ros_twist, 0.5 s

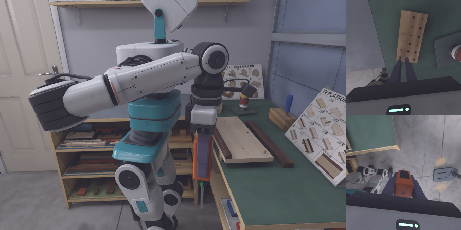R 297 -421 232, -1 0 -100, -2 -100 0, 42. L 256 575 80, 0 0 -100, 96 27 0, 15. Base. Camera 338 -871 542, -23 90 -36, 97 24 -2

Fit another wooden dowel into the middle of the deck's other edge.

right_twist: {linear: {x: 0.000, y: 0.000, z: 0.000}, angular: {x: 0.00, y: 0.00, z: 0.00}}
right_gripper: {position: 0.032}
left_twist: {linear: {x: -0.025, y: 0.055, z: -0.008}, angular: {x: 0.00, y: 0.00, z: 0.00}}
left_gripper: {position: 0.015}
cmd_vel: {linear: {x: 0.000, y: 0.000}, angular: {z: 0.000}}
